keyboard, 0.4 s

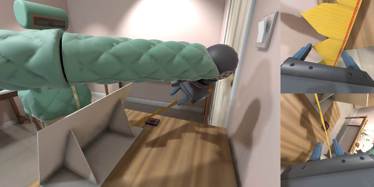R 134 198 462, -28 72 64, -43 -69 58, 37. L 264 237 601, 30 70 -65, -29 72 64, 99. Base. Camera 423, -2 35 94, 100 6 0

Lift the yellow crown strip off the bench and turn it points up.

R> a10 f27 w23 x12 L> x3
